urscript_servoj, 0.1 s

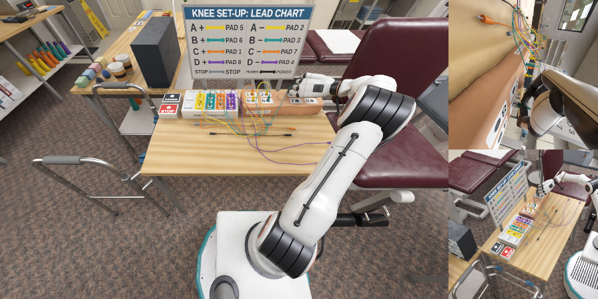R joints 37 43 73 47 90 152, 786 -232 103, 87 11 -49, -9 99 6, 0, tips 22 54 155, 26 79 158, 9 64 88, -15 62 78, -32 60 72. Torso joints 329. Base. Head 0 54. Camera 15 155 625, 58 0 -81, 0 -100 0
servoj([0.6409, 0.7494, 1.2818, 0.8251, 1.5698, 2.6455])
rq_move(255)
set_thumb([0.022, 0.054, 0.155])
set_index([0.026, 0.079, 0.158])
set_middle([0.009, 0.064, 0.088])
set_ring([-0.015, 0.062, 0.078])
set_little([-0.032, 0.060, 0.072])
set_torso([0.329])
set_base([0.000, 0.000, 0.0000])
set_head([0.0011, 0.9510])

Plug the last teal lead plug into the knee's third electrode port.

servoj([0.6406, 0.7485, 1.2823, 0.8252, 1.5699, 2.6457])
set_thumb([0.025, 0.064, 0.150])
set_index([0.028, 0.067, 0.151])
set_middle([0.009, 0.064, 0.089])
set_little([-0.032, 0.061, 0.071])
